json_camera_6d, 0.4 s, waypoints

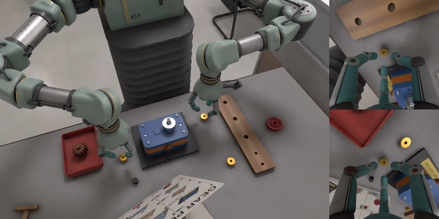R -141 131 780, 5 59 81, 84 -46 29, 36, tips 0 -26 147, 22 13 147, -23 13 147. L 144 -5 862, 5 59 80, 49 69 -54, 37, tips 0 27 147, 23 -13 147, -22 -13 147. Base. Camera 763, -5 -59 -80
{"right": {"position": [-0.141, 0.131, 0.780], "rotation": [-0.539, -0.664, 0.518, 0.841, -0.459, 0.287], "gripper": 0.036, "thumb": [0.000, -0.026, 0.147], "index": [0.022, 0.013, 0.147], "middle": [-0.023, 0.013, 0.147]}, "left": {"position": [0.144, -0.005, 0.862], "rotation": [0.870, -0.420, 0.260, 0.491, 0.686, -0.537], "gripper": 0.037, "thumb": [0.000, 0.027, 0.147], "index": [0.023, -0.013, 0.147], "middle": [-0.022, -0.013, 0.147]}, "base": [0.000, 0.000, 0.000]}

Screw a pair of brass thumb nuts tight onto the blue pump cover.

{"right": {"position": [-0.139, 0.156, 0.814], "rotation": [-0.539, -0.660, 0.522, 0.841, -0.456, 0.291], "gripper": 0.037, "thumb": [0.000, -0.026, 0.147], "index": [0.023, 0.013, 0.147], "middle": [-0.023, 0.013, 0.147]}, "left": {"position": [0.145, 0.021, 0.898], "rotation": [0.870, -0.420, 0.260, 0.491, 0.686, -0.537], "gripper": 0.036, "thumb": [0.000, 0.027, 0.147], "index": [0.022, -0.013, 0.147], "middle": [-0.022, -0.012, 0.146]}, "base": [0.000, 0.000, 0.000]}
